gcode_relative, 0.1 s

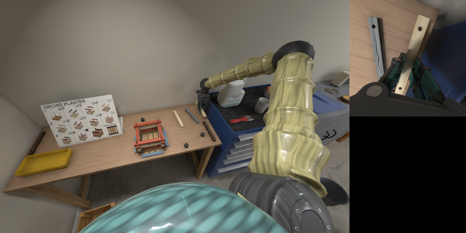R 727 -599 62, 1 0 -100, -22 -98 0, 21. Base. Head -27 46. Camera 123 -39 783, 62 -31 -72, -45 -89 0

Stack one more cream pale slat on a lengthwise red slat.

G91 G1 X-5.1 Y18.7 Z15.8 A0.2 B0.1 C0.0 S0.3
